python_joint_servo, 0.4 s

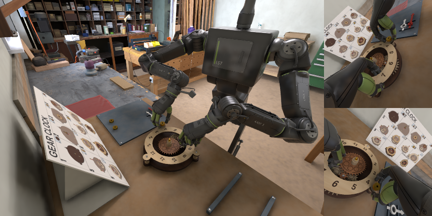R joints 64 37 -83 118 31 -92 91, 456 -119 908, -1 0 -100, 98 -21 -1, 33, tips 15 23 124, 24 71 125, 6 71 125, -10 40 66, -21 39 60. L joints 37 27 -45 107 46 -73 1, 466 47 895, 2 -1 -100, -63 78 -2, 26, tips 15 -27 124, 24 -67 125, 6 -68 125, -10 -43 56, -22 -42 51. Torso joints 460. Base. Camera 886 252 1362, -63 -55 -54, -67 75 2
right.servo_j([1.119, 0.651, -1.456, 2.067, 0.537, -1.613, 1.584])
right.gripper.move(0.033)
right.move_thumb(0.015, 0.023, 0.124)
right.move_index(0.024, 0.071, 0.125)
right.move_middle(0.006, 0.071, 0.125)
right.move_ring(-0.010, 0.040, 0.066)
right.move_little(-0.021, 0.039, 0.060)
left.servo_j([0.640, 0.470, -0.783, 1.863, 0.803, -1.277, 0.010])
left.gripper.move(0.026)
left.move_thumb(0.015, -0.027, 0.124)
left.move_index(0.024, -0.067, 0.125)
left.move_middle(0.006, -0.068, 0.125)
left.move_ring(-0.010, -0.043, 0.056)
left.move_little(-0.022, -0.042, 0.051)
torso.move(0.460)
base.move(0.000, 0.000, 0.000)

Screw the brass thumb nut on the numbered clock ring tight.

right.servo_j([1.194, 0.869, -1.508, 2.030, 0.843, -0.963, 0.731])
right.gripper.move(0.032)
right.move_thumb(0.014, 0.022, 0.124)
right.move_middle(0.006, 0.070, 0.125)
right.move_ring(-0.010, 0.040, 0.065)
left.servo_j([0.639, 0.469, -0.783, 1.862, 0.803, -1.275, 0.009])
left.gripper.move(0.011)
left.move_thumb(0.017, -0.043, 0.120)
left.move_index(0.023, -0.059, 0.123)
left.move_middle(0.006, -0.059, 0.122)
